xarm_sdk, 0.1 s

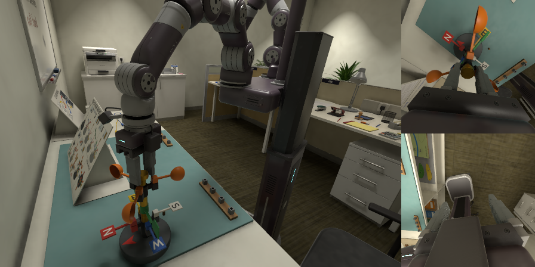R 304 -171 343, 0 0 -100, 0 -100 0, 94. L 0 668 235, -1 0 -100, 20 -98 0, 37. Base. Camera -360 903 528, 58 -72 -39, -76 -65 6
right.set_servo_cartesian([304.0, -170.6, 343.3, 179.9, 0.0, 0.0])
right.set_gripper_position(850)
left.set_servo_cartesian([0.1, 667.7, 234.7, -179.9, 0.4, 11.3])
left.set_gripper_position(335)
base.move(0.0, 0.0, 0.0)

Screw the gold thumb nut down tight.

left.set_servo_cartesian([0.4, 668.0, 234.8, -179.8, 0.5, 32.9])
